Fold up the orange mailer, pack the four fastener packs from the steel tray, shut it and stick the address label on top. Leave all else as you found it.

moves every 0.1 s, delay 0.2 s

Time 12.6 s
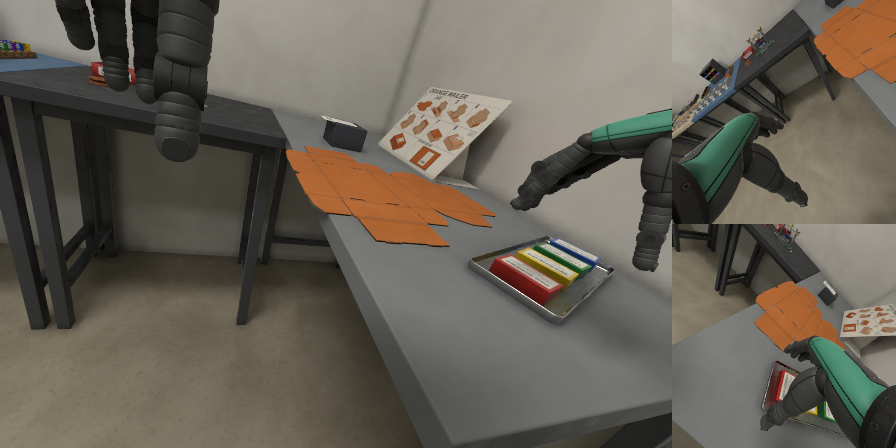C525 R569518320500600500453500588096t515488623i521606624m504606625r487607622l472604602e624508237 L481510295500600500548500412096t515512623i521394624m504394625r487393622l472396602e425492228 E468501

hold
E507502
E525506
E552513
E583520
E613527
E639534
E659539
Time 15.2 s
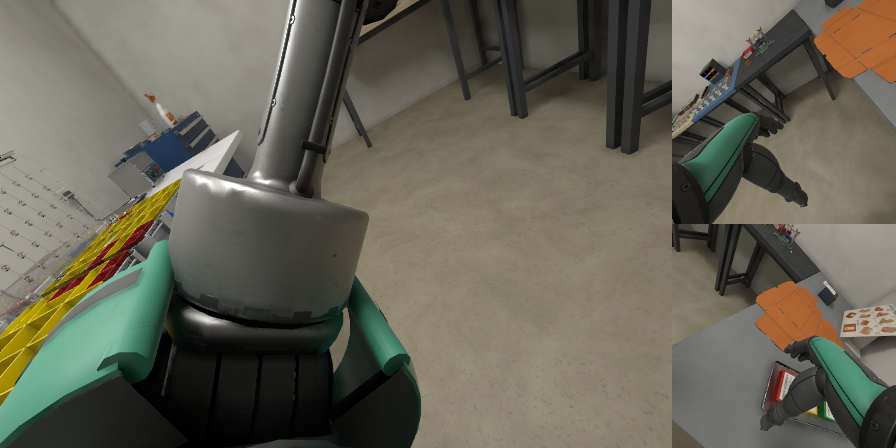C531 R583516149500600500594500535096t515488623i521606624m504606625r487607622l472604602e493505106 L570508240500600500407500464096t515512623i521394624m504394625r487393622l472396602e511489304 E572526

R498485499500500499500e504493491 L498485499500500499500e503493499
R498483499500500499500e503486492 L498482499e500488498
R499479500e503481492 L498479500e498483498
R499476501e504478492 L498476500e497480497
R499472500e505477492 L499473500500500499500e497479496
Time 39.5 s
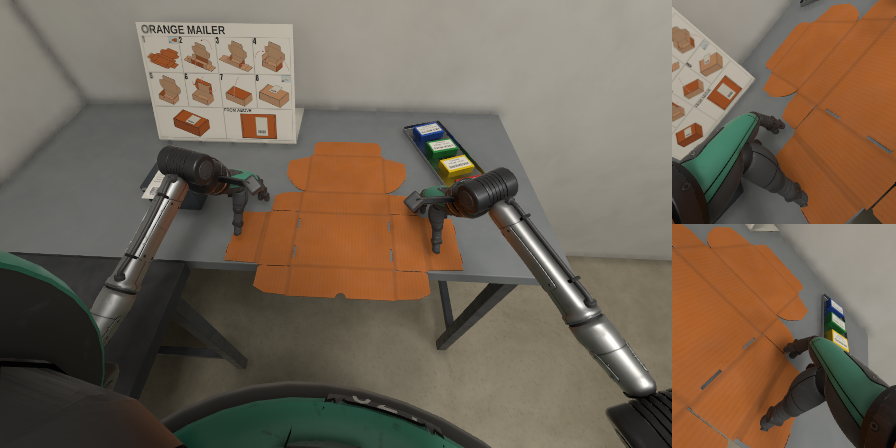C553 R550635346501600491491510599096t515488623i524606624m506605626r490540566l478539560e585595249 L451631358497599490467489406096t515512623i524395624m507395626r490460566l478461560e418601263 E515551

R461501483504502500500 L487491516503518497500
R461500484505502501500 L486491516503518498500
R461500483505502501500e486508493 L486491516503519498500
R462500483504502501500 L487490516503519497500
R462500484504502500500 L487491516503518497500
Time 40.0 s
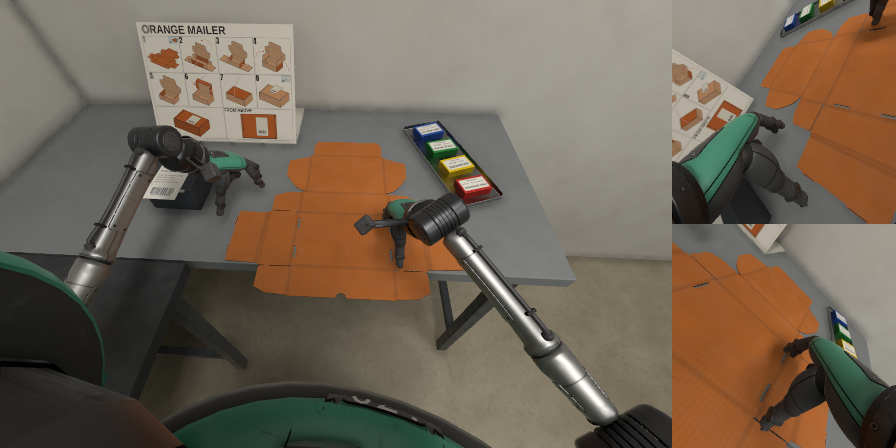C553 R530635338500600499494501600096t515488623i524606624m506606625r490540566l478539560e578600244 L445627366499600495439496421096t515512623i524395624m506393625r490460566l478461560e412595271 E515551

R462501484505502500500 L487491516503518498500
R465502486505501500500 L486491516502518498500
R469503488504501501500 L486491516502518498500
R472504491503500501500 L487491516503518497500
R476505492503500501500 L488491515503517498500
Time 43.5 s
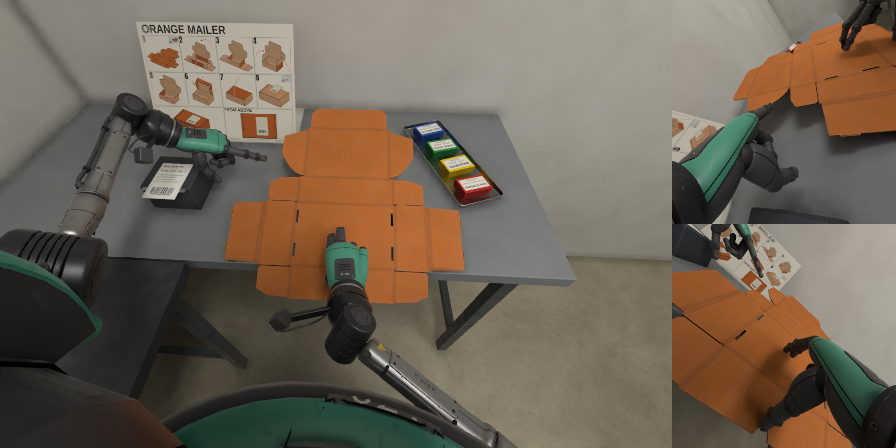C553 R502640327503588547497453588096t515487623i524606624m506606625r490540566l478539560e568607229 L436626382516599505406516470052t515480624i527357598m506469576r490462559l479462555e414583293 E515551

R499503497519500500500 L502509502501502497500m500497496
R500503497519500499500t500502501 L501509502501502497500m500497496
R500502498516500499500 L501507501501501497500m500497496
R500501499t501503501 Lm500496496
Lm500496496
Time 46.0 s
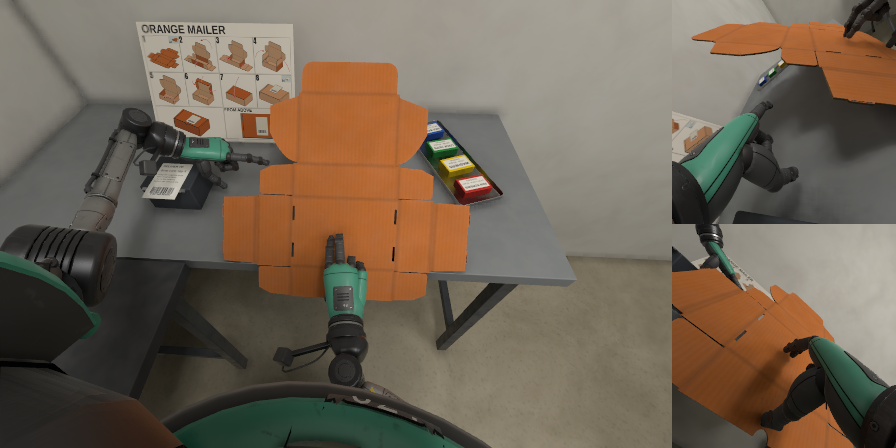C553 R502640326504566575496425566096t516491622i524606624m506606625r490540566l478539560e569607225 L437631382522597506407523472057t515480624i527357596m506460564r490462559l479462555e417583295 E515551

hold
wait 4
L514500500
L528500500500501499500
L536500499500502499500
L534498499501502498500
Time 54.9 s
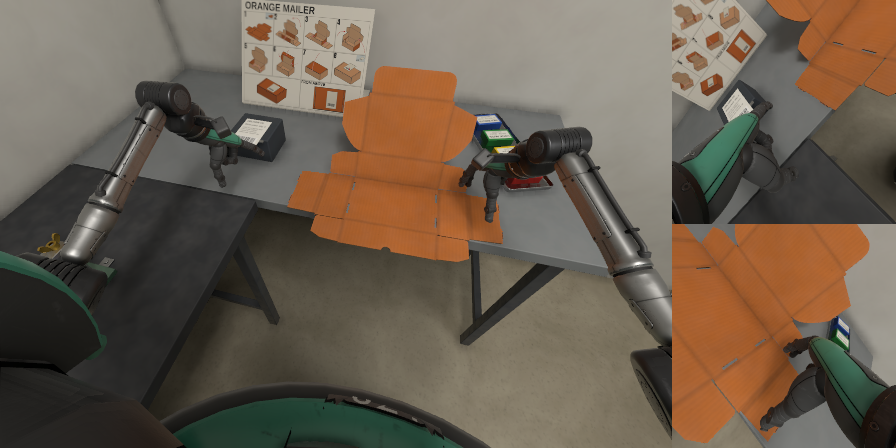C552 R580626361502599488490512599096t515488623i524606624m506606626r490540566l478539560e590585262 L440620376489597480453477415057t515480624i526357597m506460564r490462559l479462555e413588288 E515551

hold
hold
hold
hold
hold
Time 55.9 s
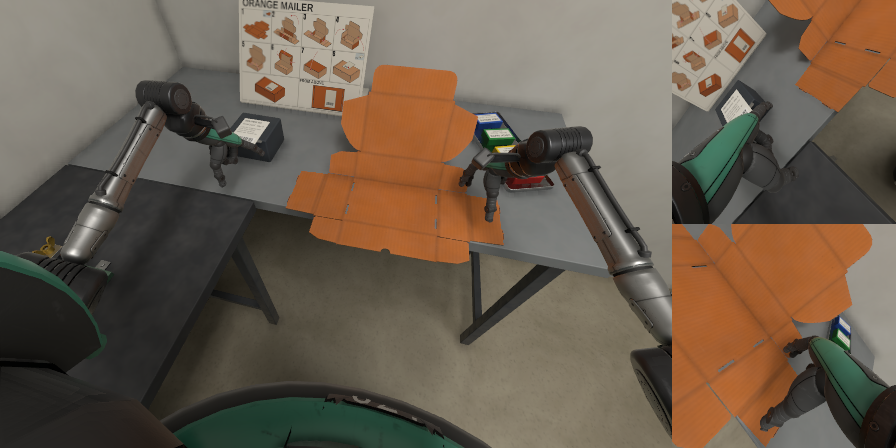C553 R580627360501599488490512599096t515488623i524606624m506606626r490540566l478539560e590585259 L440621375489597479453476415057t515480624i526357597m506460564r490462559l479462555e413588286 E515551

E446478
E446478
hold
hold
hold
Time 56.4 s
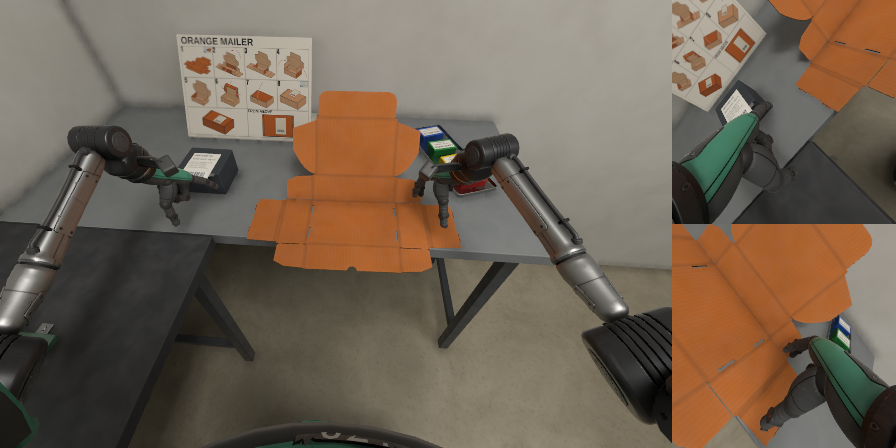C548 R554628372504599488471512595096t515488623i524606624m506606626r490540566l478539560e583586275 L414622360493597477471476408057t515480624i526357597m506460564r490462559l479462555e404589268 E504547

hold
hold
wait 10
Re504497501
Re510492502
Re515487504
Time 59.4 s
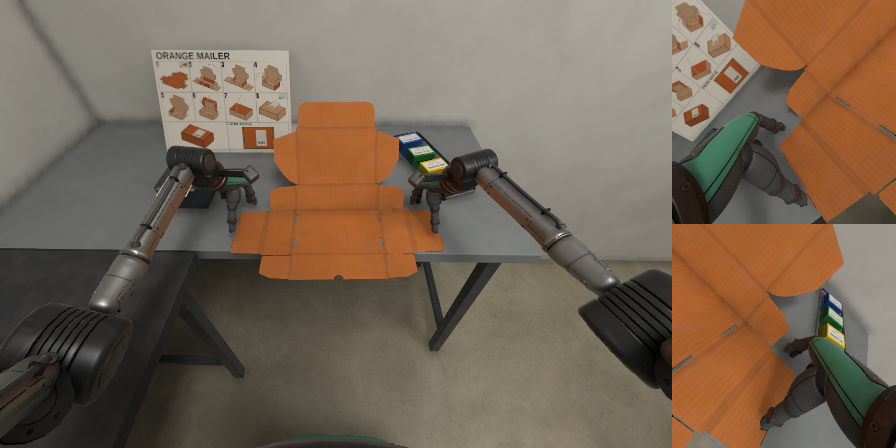C547 R559638382502599488483512598096t515488623i524606624m506606626r490540566l478539560e584580283 L444634381498599486482486403096t515512623i524399626m506394625r491460566l479461559e425590281 E502546

R499505498 L500513498
R499504492 L500508493
R499503485 L500504488500501500500
R499503480499501500500 L500503484
R500503478 L500502483499502500500
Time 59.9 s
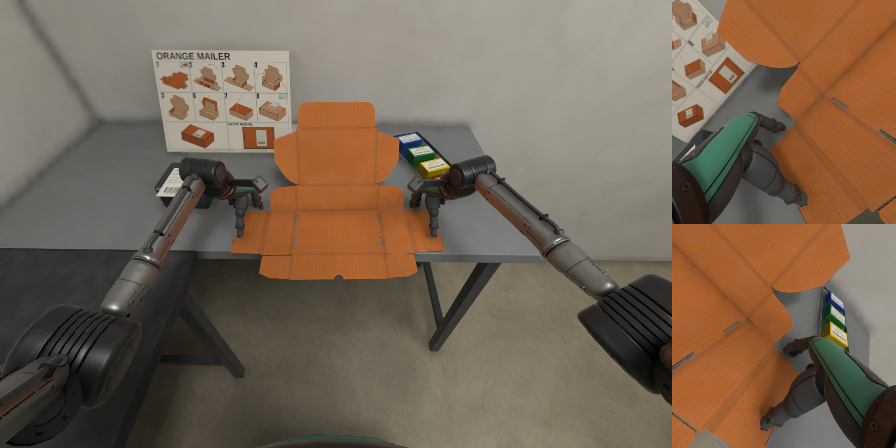C547 R559640381502599489483511598096t515488623i524606624m506608625r490540566l478539560e585581283 L446639382498599489483489402096t515512623i524399626m506392625r491460566l479461559e427591281 E502546

R500503478498502500500 L501502483m501503501
R499503478 L501502483498502500500m501503501
R499503479498501500500m501496501 L501502483m501504501
R500502480498501500500 L500501484
R501499487m501495501 L499495491i500495498
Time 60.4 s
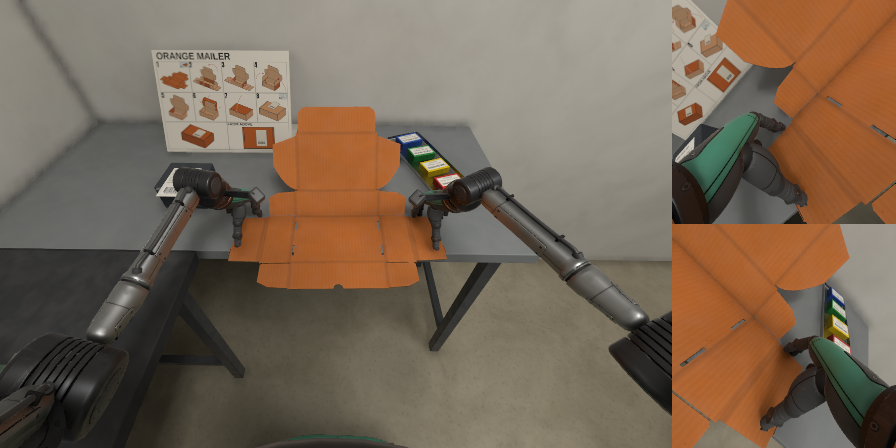C547 R558640372502599489485511598096t515488623i524606624m506609625r490540566l478539560e591584275 L446640375498599490481489402096t515512623i524398626m506391625r491460566l479461559e424595274 E502546

R502494494i500499500 L498489497499502500500m500504501
R501490500i500499500m500495500 L501485499500508499500m500501500
R501488501500500500500m499499500 L504488495501514499500i500496499m500499500
R498490493503498500500m499502500 L507492492502518498500
R494492483506496500500 L508496490503519498500m499498500
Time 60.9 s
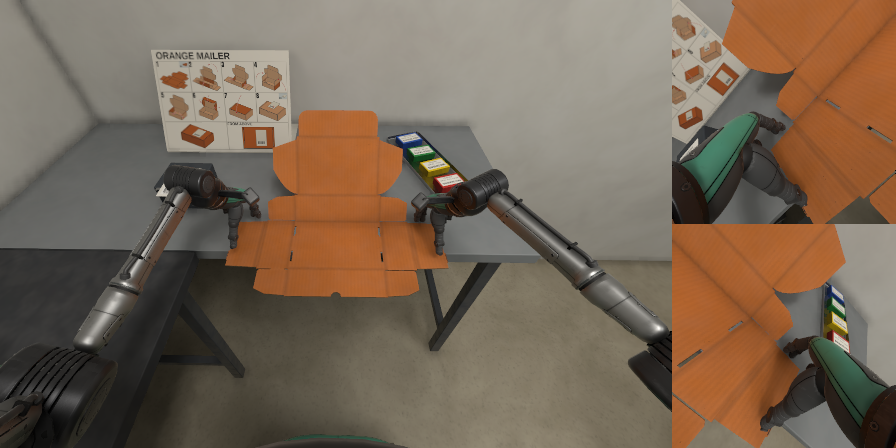C547 R558638367502599488486512598096t515487623i524605624m507603625r490540566l478539560e595585271 L446636370497599489474489404096t515512623i523398625m507396626r491460566l479461559e421596271 E502546

R489496474508494500500e519501477 L509496490503519498500
R488499471509494499500 L509497490503519498500
R487502470509494499500 L509497491502519498500
R486502471509493500500 L509498491502519498500
R486501471509493500500 L510498493502519498500
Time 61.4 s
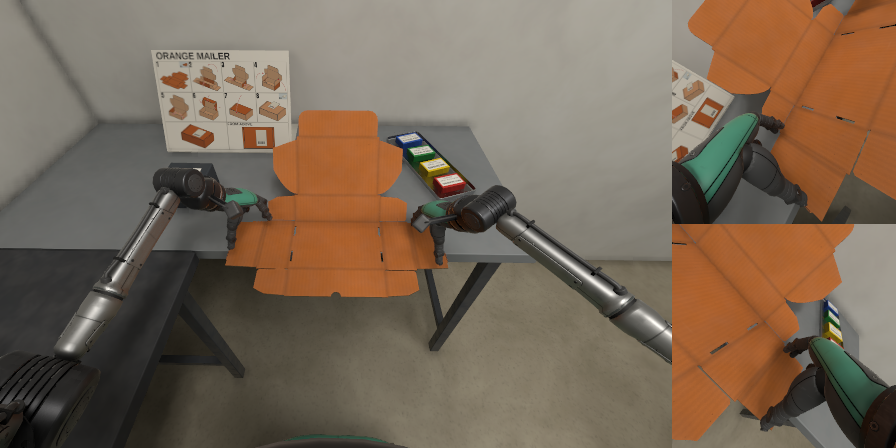C547 R554635358504600501478500598096t515488623i524605624m506606626r490540566l478539560e602585263 L450633366498600496444495417096t515512623i523394624m506394626r491460566l479461559e417596269 E502546

R487501470510493500500 L512499494502519499500
R488502470510494500500 L514499497502519499500
R487502470509494500500 L517499499502519499500
R487502471509493499500 L519500502502519499500
R487502471510493499500 L521501503502520500500
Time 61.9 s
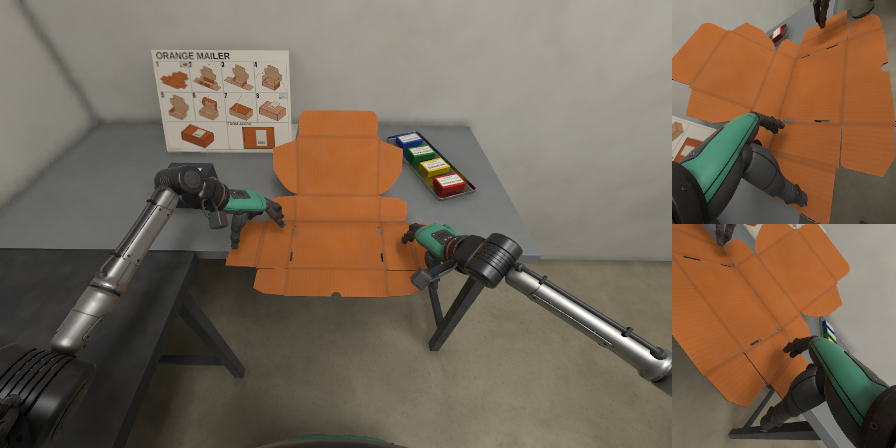C547 R549636345504599517468485594096t515488623i524605624m506606626r490540566l478539560e608585249 L456633363499600499422499438096t515512623i523394624m506394626r491460566l479461559e416594270 E502546

R487503471510494500500 L523501505502519500500
R486503471510494500500 L524501506502519501500
R483504472509494499500 L524501506502519501500
R481505472510494498500 L524501506502519501500
R478507475510495498500e490511476 L523502506501519500500
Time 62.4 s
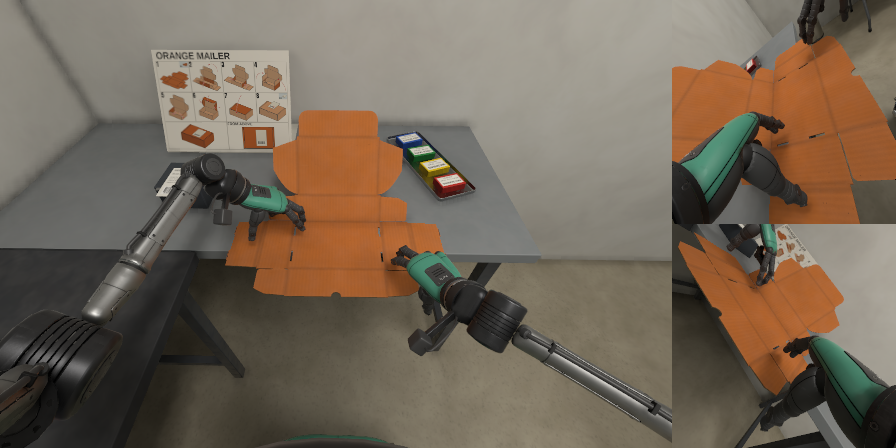C547 R541637330502594535456469585096t515488623i524605624m506606626r490540566l478539560e611585235 L468633366499600504404500471096t515512623i523394624m506394626r491460566l479461559e422591278 E502546

R476509477510495498500e485513476 L524502506501519500500
R474511480509496498500 L525506505501517501500
R473512481508496498500 L527510504502513501500
R473512481508497498500 L524515502501507500500
R473512481509497498500 L519516501
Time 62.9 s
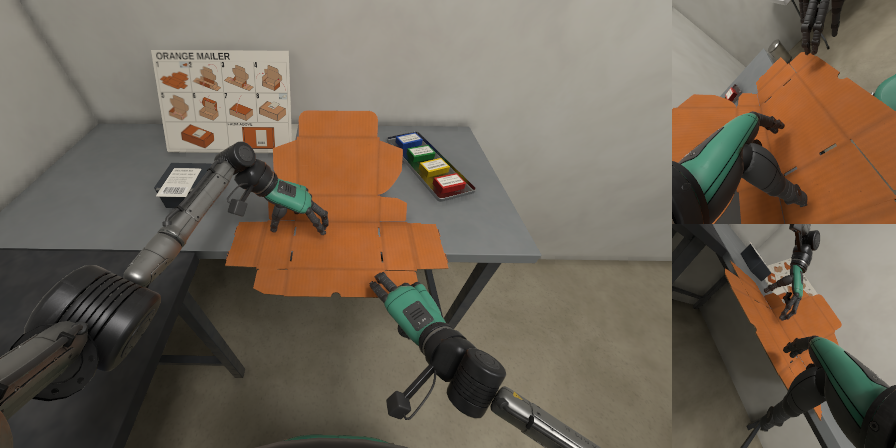C547 R529641319502587550448458575096t515488623i524605624m506606626r490540566l478539560e605591223 L480635368500600506400500502096t515512623i523394624m506394626r491460566l479461559e432584289 E502546

R473512482509497498500 L511515500
R473512482509497498500e469511475 L504512500
R473512483509497498500e469509476 L500514499m500499500
R475512485508497498500 L499517499m500498500
R484508491505498498500 L499517499499500503500m500497501
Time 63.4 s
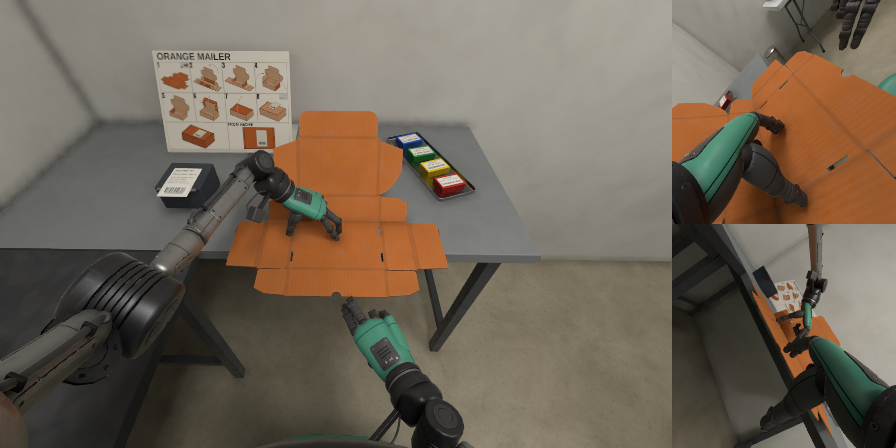C547 R517647311502579561443451566096t515488623i524605624m506606626r490540566l478539560e590599210 L487640370502600507400501506096t515512623i523394624m507395625r491460566l479461559e440582292 E502546

hold
R500501502 Lt501499501m499496502
hold
Li501500500m499495502
R501500503 Lm499494502
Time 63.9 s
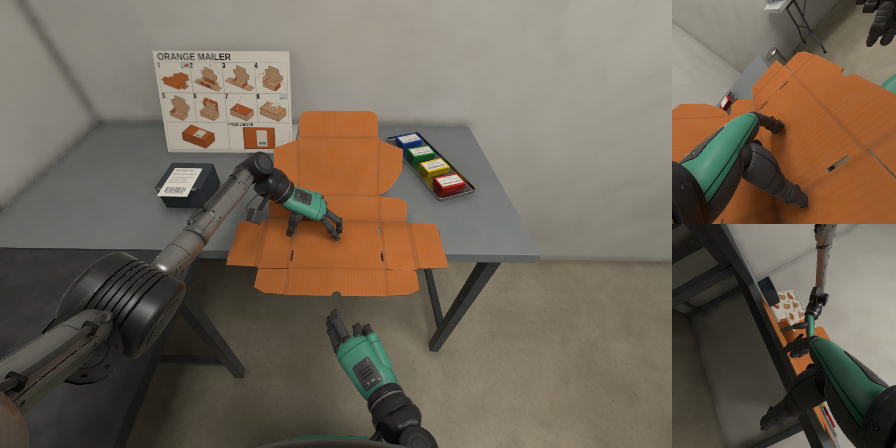C547 R510650307502574567440447560096t515488623i524605624m506606626r490540566l478539560e582600205 L487641370504600508400503507096t515513623i523394624m507396624r491460566l479461559e440582293 E502546

R500503504 Lt500498501m499493502
R496518509500499500500
R491532515 Li499500500m498493501
R490534523 Lm498492501
R492524529499499500500
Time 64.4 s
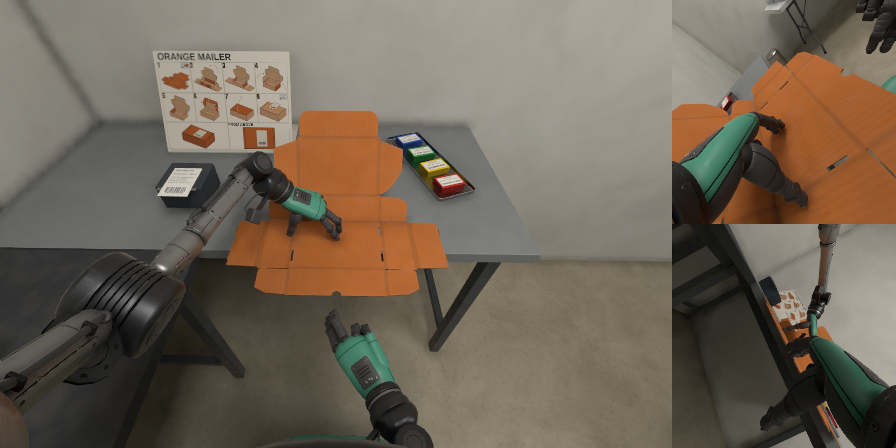C547 R510652308502574567440447560096t515488623i524605624m506606626r490540566l478539560e581601206 L487641370504600508400503507096t515512623i524394624m507396625r491460566l479461559e440582293 E502546

R497507531
R500492528 Lm498492500
R501480517 Lm498491500
R502473506
R502470502m499502499
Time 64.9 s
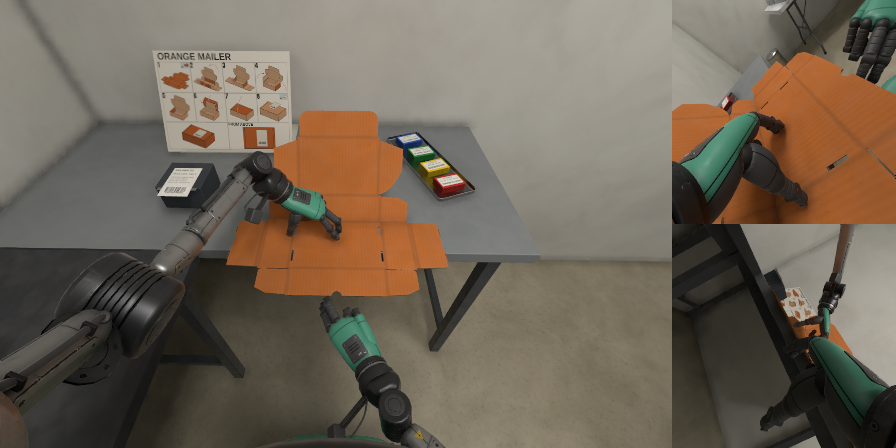C547 R507660321502574567439447560096t515488623i524605624m506605626r490540566l478539560e574607216 L487641370504600508400504507096t515512623i523394624m507395626r491460566l479461559e440582293 E502546

R502469504m499504499 Lt501500500m498491500
R501470509m498506498
R501471513m498508498 Lm498491499
R501474518498501501500m498509498 Lm499490499
R502475522496501501500m497509498 Lt501501499
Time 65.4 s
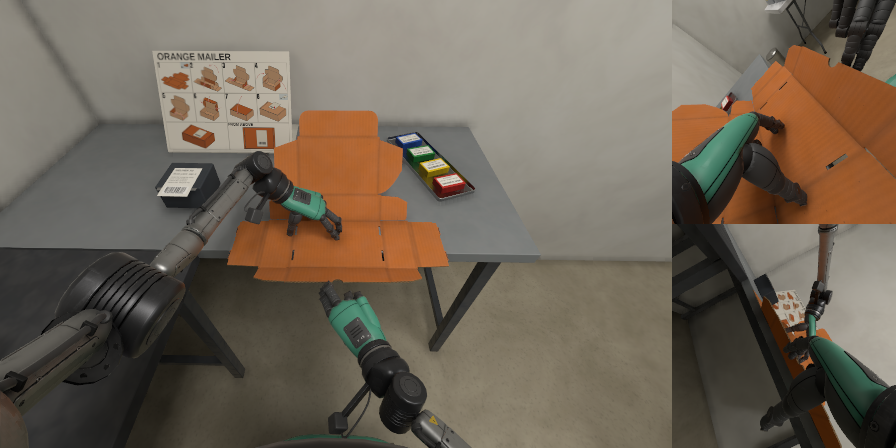C547 R507645322501574567439448560096t515488623i524605624m508601626r490540566l478539560e580605218 L487641370504600508400503507096t515511623i523394624m506394626r491460566l479461559e440582293 E502546

R502478525492501501500m497510498
R501481526487500501500 Lm501496500
R501486527483500500500m497509499 Lt503500500i501500500m501499501
R501490527481500500500 Lt504499500m502502501
R501495526481500500500 Lt503498501m502503502
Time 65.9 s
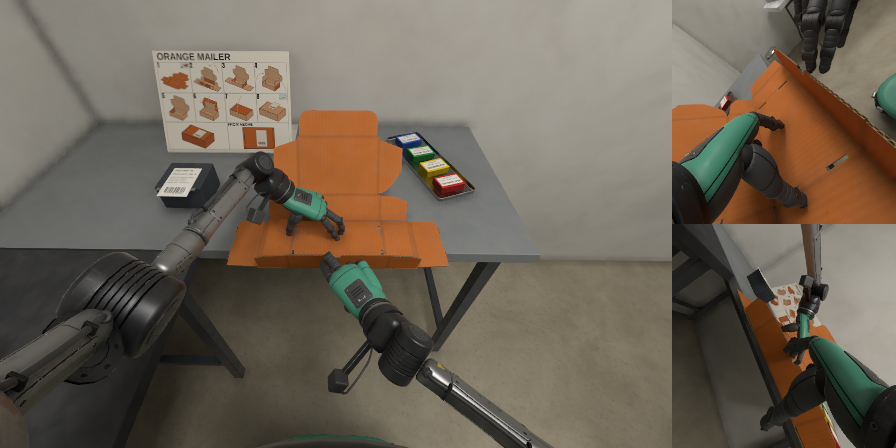C547 R507635331501583556440456566096t515488623i524605624m506606625r490540566l478539560e587604234 L487641370503600508400502507096t514513622i523394624m504386624r491460566l479461559e440582293 E502546

R501499524483500500500m499506499 Lt502496501m502505502
R501503522485500500500 Lt502495501m502506502
R501506519488500500500m500505499 Lm502508502
R501508518489501500500m501504499e496493522 Lt502495501m502509502
R501508516491501500500m501503500 Lm502511503
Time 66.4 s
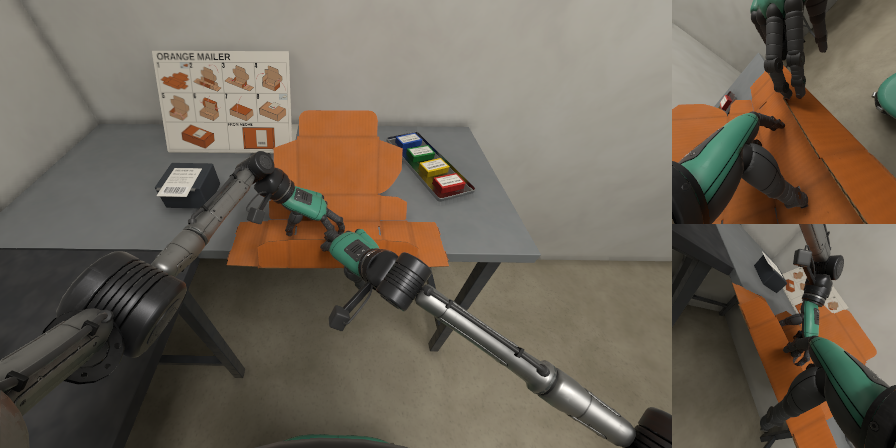C547 R507633340500594533440474575096t515488623i524605624m504609625r490540566l478539560e587600254 L487641370503600508400502507096t515513622i524394624m505386624r491460566l479461559e440582293 E502546

R501505511494500500500m502502500 Lt502495501i499500500m502513503
Rm501502500 Lm502514503
Lm503515503
R501505503498501499500 Lm503516503
Rm500503500 Lt501494502m503517504
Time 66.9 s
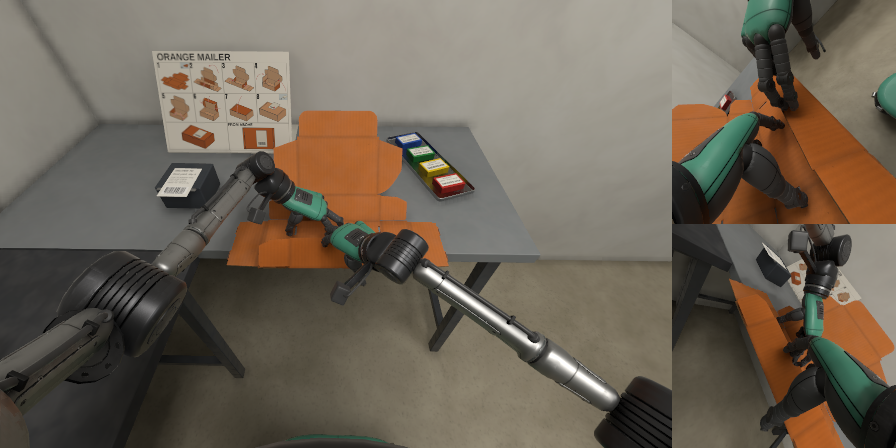C547 R507634345499597522440482578096t515488623i524605624m506607625r490540566l478539560e586597261 L487641371502600508400502506096t515513622i524394624m505387624r491460566l479461559e440582293 E502546

Rm500502500 Lm503519504
Lm503520504
Rt500501500i500499501m500501500 Lt501494501m503520503
R500503498499500499500t500506502i500489502m500493501 Lm503521503
R500499491500501499500t500512502i500483502m499487501 Lm503522503
R500495484501501499500t500514501i500486500m499487500
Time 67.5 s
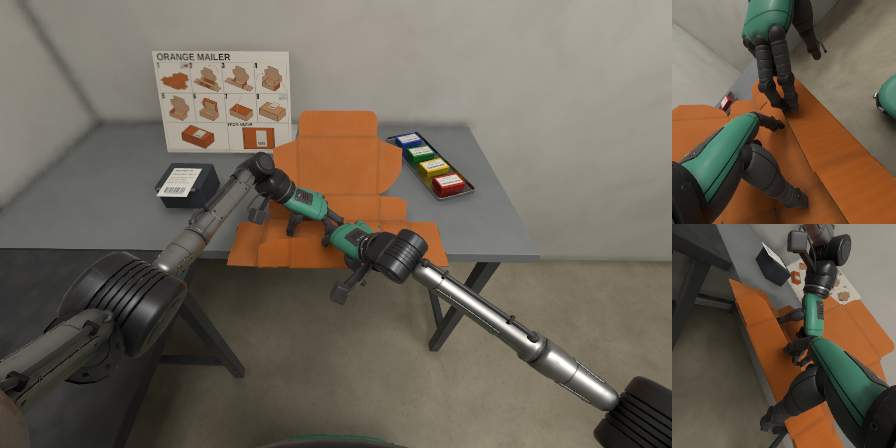C547 R507634345500598522440482578096t515487623i524605624m507608625r490540566l478539560e586597261 L488641370503600509400503506096t515514622i523394624m506389624r491460566l479461559e440582293 E502546

R501492481t500511500i500490499m499488500 Lt500494502m502520503
R500493481501500500500i500490500m500488500
R500496481i500488500m500488500
R504495481499500501500t500501498i500494500m500488500 Lt499495501
R510492481497501502500t500507499i500495500m500494500
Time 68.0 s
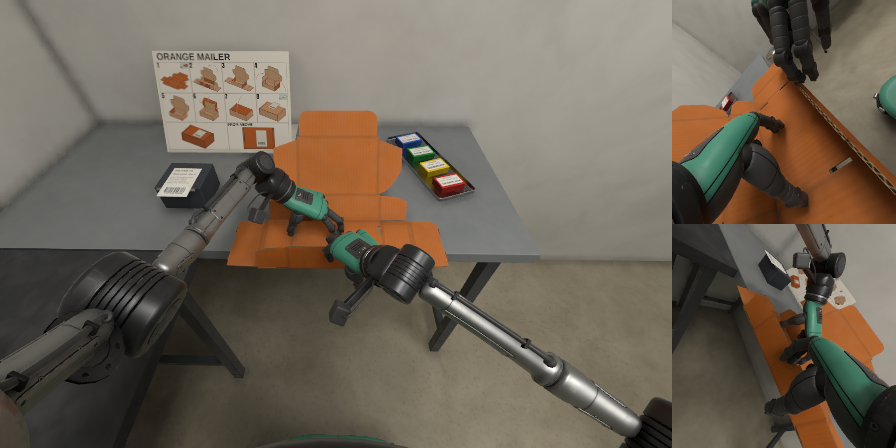C547 R507631335500597525440480577065t515505626i524583625m506587625r490540566l478539560e589598256 L488641370504600508400503506096t516513622i523394624m507394625r491460566l479461559e440582293 E502546

R521487485495502504500t500511500m500495500
R531483490492502505500t500512500m500496500 Lm501517503
R538481495490502507500t500505500i500496500m500496500
R540481499489503509500t501519497i499489498m500488497r500501498l500500498 Lt499495501
R537485506488504512500t500502500i500501500m500499500r500501500l501500500
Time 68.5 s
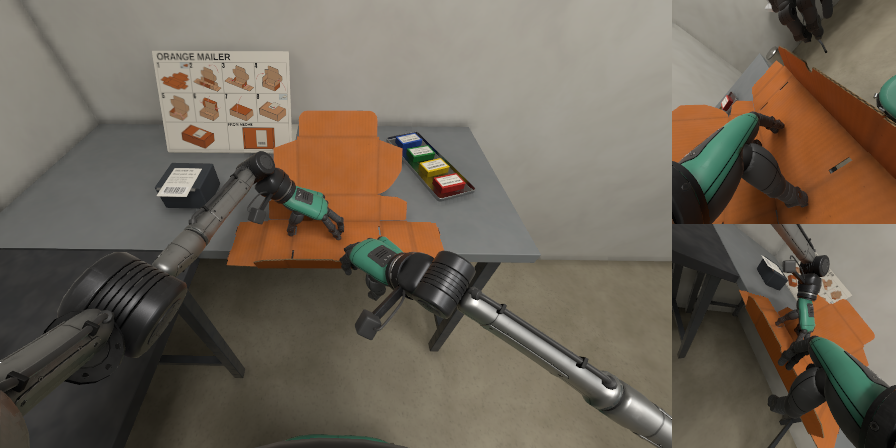C547 R516624327495598518443482580045t515515624i524576625m506576625r490540566l478539560e598595249 L488641370503600508400503506096t516512622i523394624m507394625r491460566l479461559e440582293 E502546

R533490515487504514500i500503500 Lt498495501m501517503
R529496523487505515500m500506502r500500501l500500501
R526498527487505515500i500502500
R524500527487505516500m500501500
R524500527487505516500
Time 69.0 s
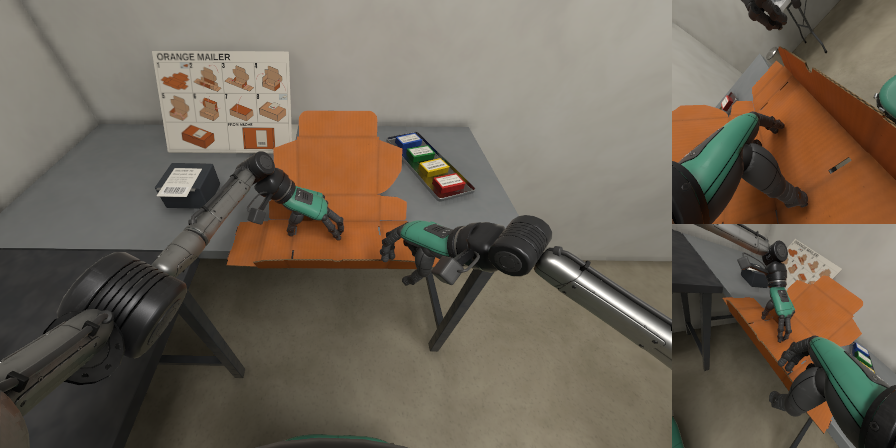C547 R532618331473596500452487587041t515519624i523575625m506575625r490541566l479539560e612582247 L488641370504600508400503506096t515512622i523394624m506394625r491460566l479461559e440582293 E502546

R525500527487505516500 Lm501516503
R524500527488505516500
R524503530488506516500
R525506534488507515500
R524512540490508512500
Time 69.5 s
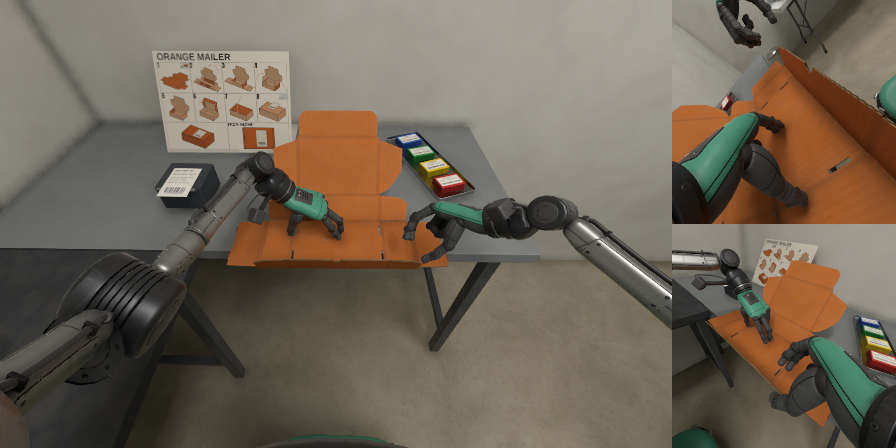C547 R544617342447583484463494593042t515518624i523575625m506575625r490541566l478539560e611581251 L488641370504600508400503506096t515512622i523394624m506394625r491460566l479461559e440582293 E502546

R521519546494510508500
R517526550497511504500
R515529551499512501500
R510524539500509500500 Lm502515503
R505513521500505499500
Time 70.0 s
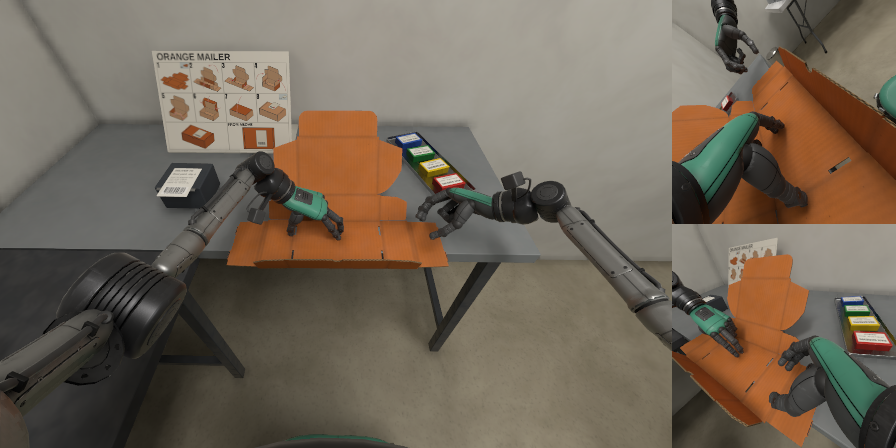C547 R554624363430570484478500598042t515518624i523575625m506575625r490541566l478539560e601586263 L488641370504600508400503506096t515512622i523394624m506394625r491460566l479461559e440582293 E502546

R501505507
hold
hold
hold
hold
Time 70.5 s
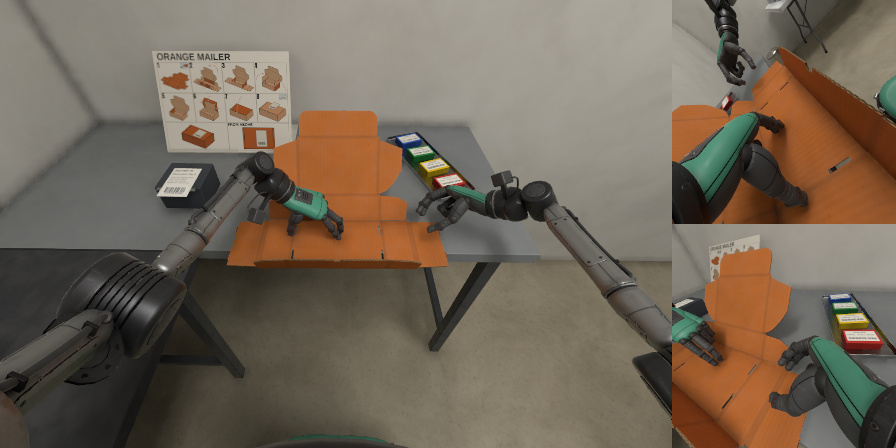C547 R556628370430570489484500599042t515518624i523575625m506575625r490541566l478539560e595586270 L488641370504600509400503506096t515512622i523394624m507394625r491460566l479461559e440582293 E502546

R500502503
R500503504 Lt498496500
Lm501515502
Lt498495501
hold
Lt498495501
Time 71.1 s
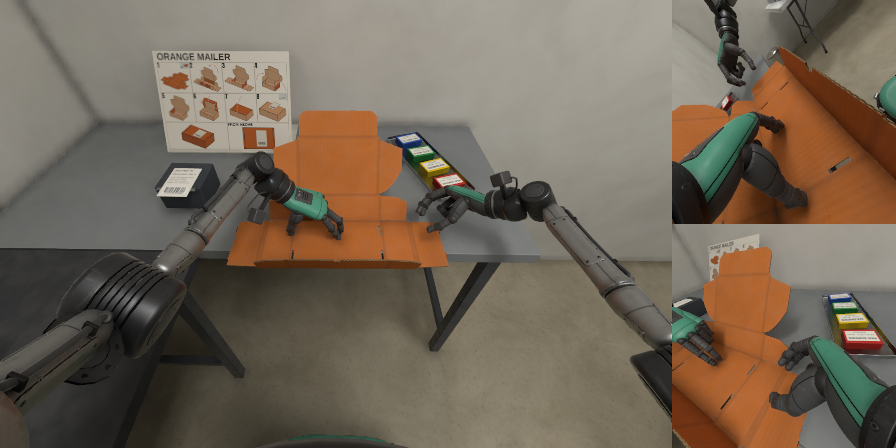C547 R556629371430571489484500599042t515518624i523575625m506575625r490541566l478539560e595586270 L488641370504600508400503506096t515513622i523394624m506394625r491460566l479461559e440582293 E502546

hold
R499501502 Lm501514503
Lt498495501
Lm501514503
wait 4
R499506518500508500500
R497510534500516500500
R494513544500520500500 Lm502514503
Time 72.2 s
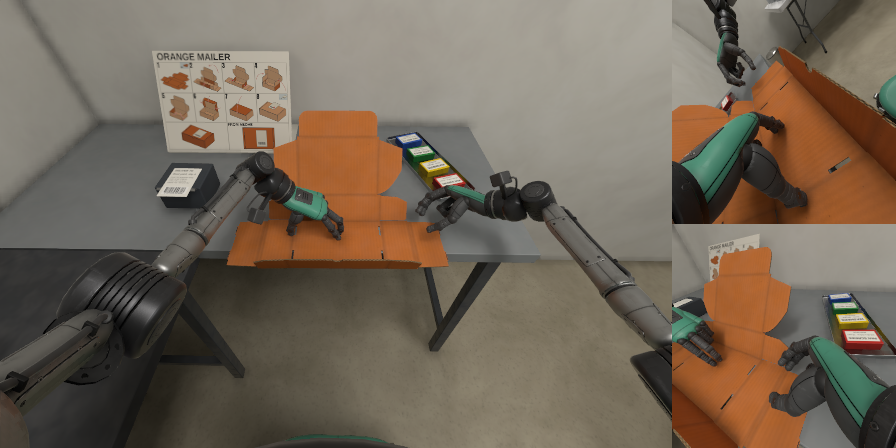C547 R556629371430571489484500599042t515518624i523575625m506575625r490541566l478539560e595586270 L488641370504600508400503506096t515512622i523394624m506394625r491460566l479461559e440582293 E502546

R491513542500519500500
R482510529
R474506512500503499500
R477504493500498499500
R485503478500497500500e516509480
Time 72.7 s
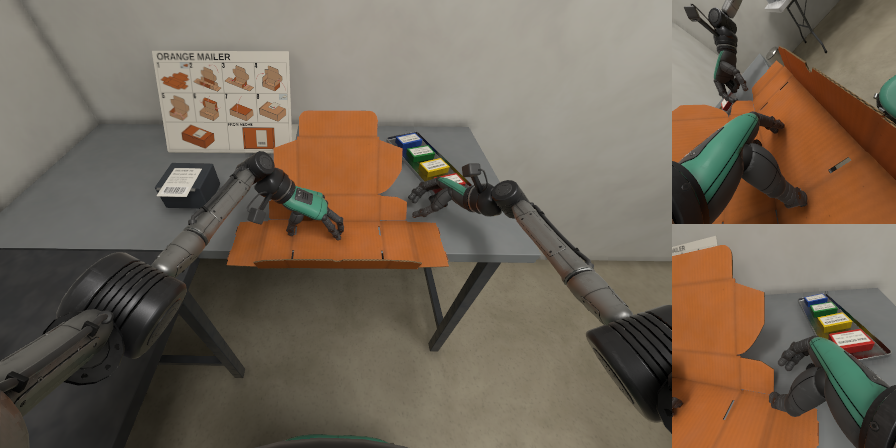C547 R552634387429570507510500599042t515518624i523575625m506575625r490541566l478539560e585586278 L488641370504600508400503506096t515512622i523394624m506394625r491460566l479461559e440582293 E502546

R493504469500496500500
R494503468500496500500
R492503469500496500500
R488503472499496501500i500498500
R481503482499497501500i500497500 Lm501513502
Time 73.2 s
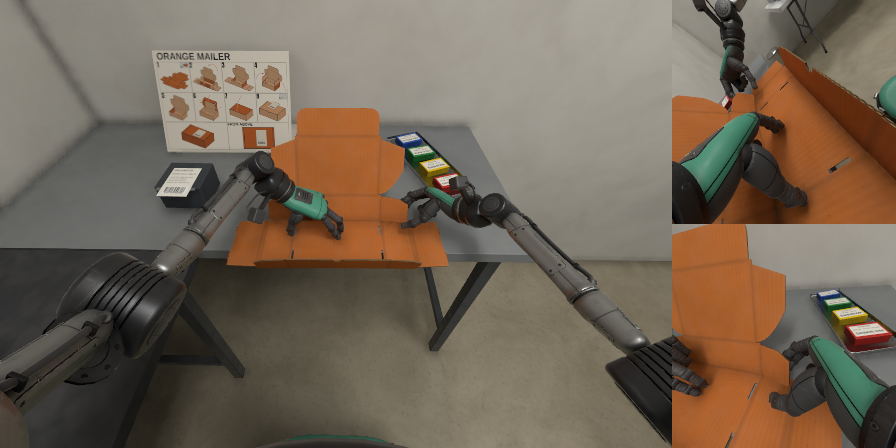C547 R545635377430571504505499600043t515518624i524577625m506575625r490541566l478539560e591589269 L488640370504600508400503506096t515512622i523394624m507394625r491460566l479461559e440582293 E502546

R475503494
R473501504500499500500 L495517498
R476500509i501498500
R479498513i501499500 Lt499496501
R482497515i501500500
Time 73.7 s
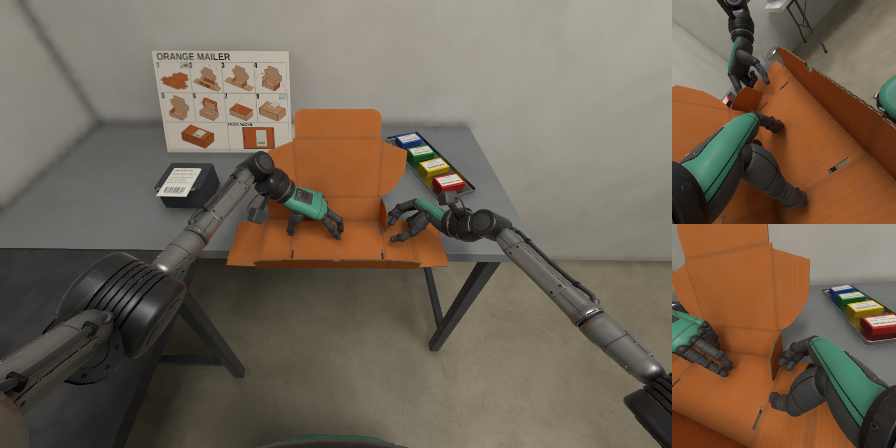C547 R536635369429571502502500600042t515518624i523574625m506575625r490541566l478539560e592592264 L488640370503600508400503506096t515512622i523394624m506394625r491460566l479461559e440582293 E502546

R483497515
R485499514i500502500 Lt499495501
R485502513 Lm502513503
R488504510
R496501503i500502501
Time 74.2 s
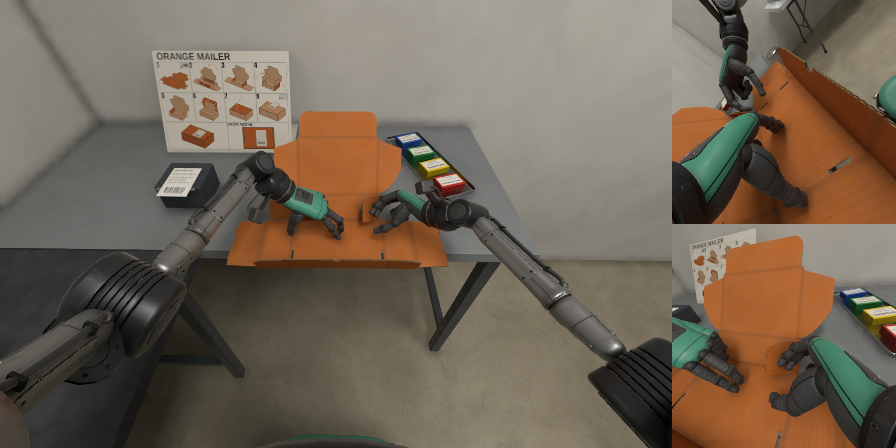C547 R527634374429571501501500600041t515518624i524573625m506575625r490541566l478539560e586592271 L488641370503600508400503506096t515512622i523394624m506394625r491460566l479461559e440582293 E502546

R506497495i500501500 Lm501513503
R519495488 Lm501513503
R527496485
R536502485
R541509487
